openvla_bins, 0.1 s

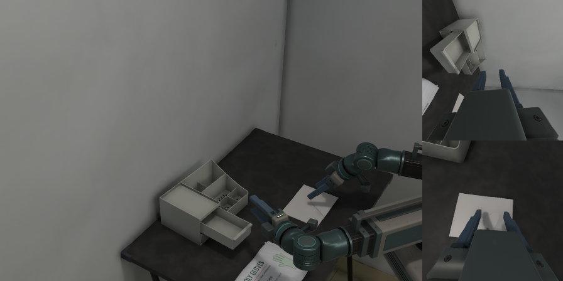R 338 162 1879, -49 48 73, 53 -50 68, 52. L 119 177 1577, -45 -38 80, -12 -87 -48, 30. Camera 1244, -1 -83 -56

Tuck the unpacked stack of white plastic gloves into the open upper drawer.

126 133 132 120 134 120 165 128 128 128 128 128 128 97
